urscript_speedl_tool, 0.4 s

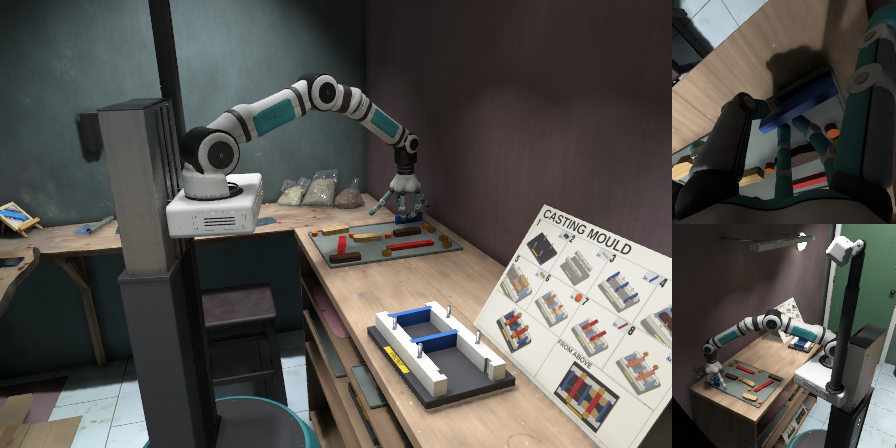R 223 547 1650, 0 100 0, 33 0 -94, 22, tips 0 -19 146, 109 -35 133, 11 15 147, -11 15 147, -111 -36 131. Base. Camera 584, -1 33 94, 100 3 0

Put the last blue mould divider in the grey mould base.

speedl(in_tool([0.001, 0.002, 0.004, 0.00, 0.00, 0.00]), a=5)
rq_move(222)
set_thumb([0.000, 0.000, 0.000])
set_index([0.000, 0.000, 0.000])
set_middle([-0.003, -0.003, 0.000])
set_ring([0.003, -0.003, 0.000])
set_little([0.000, 0.000, 0.000])
set_base([0.000, 0.000, 0.000])
